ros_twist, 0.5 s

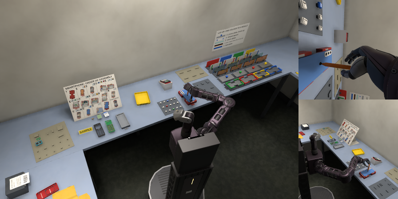R 572 -259 942, 55 -51 -66, 77 62 16, 27, tips 13 20 104, 20 58 105, 5 60 105, -8 34 55, -18 33 50. Base. Camera -716 481 2276, 67 -20 -72, -27 -96 1

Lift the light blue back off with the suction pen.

twist: {linear: {x: 0.004, y: -0.003, z: -0.002}, angular: {x: 0.57, y: 0.32, z: -0.14}}
gripper: {position: 0.029}
thumb: {thumb_x: 0.000, thumb_y: 0.000, thumb_z: 0.000}
index: {index_x: 0.000, index_y: 0.000, index_z: 0.000}
middle: {middle_x: 0.000, middle_y: 0.000, middle_z: 0.000}
ring: {ring_x: 0.000, ring_y: 0.000, ring_z: 0.000}
little: {little_x: 0.000, little_y: 0.000, little_z: 0.000}
cmd_vel: {linear: {x: 0.000, y: 0.000}, angular: {z: 0.000}}
